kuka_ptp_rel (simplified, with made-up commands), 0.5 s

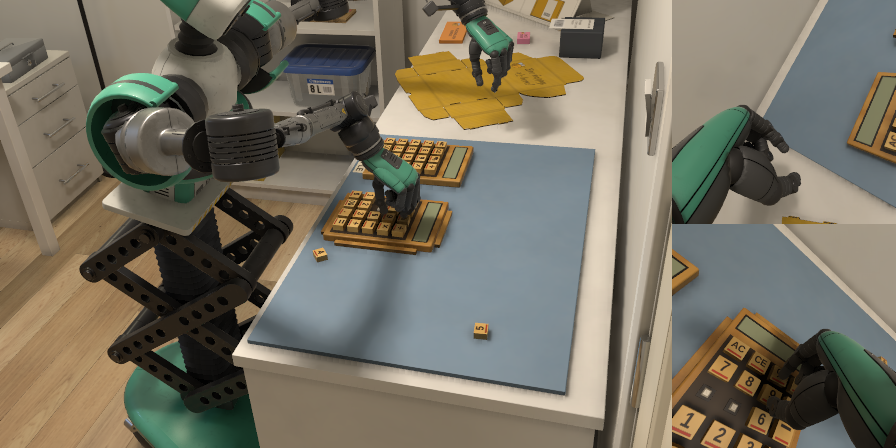R joints 122 30 -111 122 67 -73 97, 450 -14 54, -14 1 -99, 99 0 -14, 13, tips 15 26 124, 15 64 124, 6 44 74, -10 40 66, -22 39 60. L joints 105 80 -82 93 105 -65 -23, 556 384 144, -1 0 -100, -82 57 1, 15, tips 15 -26 124, 15 -68 126, 6 -43 74, -10 -41 65, -21 -39 60. Torso joints 156. Base. Camera 803 -1206 844, -31 78 -55, 95 31 -9

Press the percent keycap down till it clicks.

R: PTP_REL {A1 3.41, A2 0.89, A3 2.12, A4 0.18, A5 4.71, A6 -1.24, A7 -2.31}
R: GRIP(16.2)
R: SET_index({index_x -0.7, index_y 2.8, index_z 0.1})
L: PTP_REL {A1 0.06, A2 0.24, A3 0.04, A4 0.36, A5 -0.05, A6 0.00, A7 0.14}
L: GRIP(14.8)
